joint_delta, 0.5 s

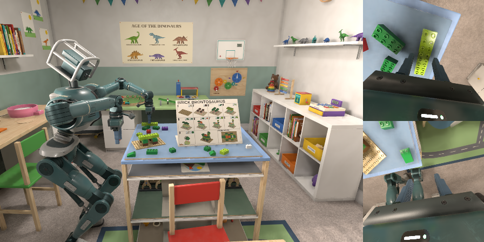R joints 125 65 -114 133 -74 88 -118, 324 -247 132, 0 -2 -100, 2 -100 2, 54. L joints 113 65 -122 107 -84 77 39, 433 334 47, 0 0 -100, -1 100 0, 47. Torso joints 257. Base. Camera 606 -1339 584, 5 95 -31, 100 -5 0

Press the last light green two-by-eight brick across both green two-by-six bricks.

L492499498500494491501460 B500500500
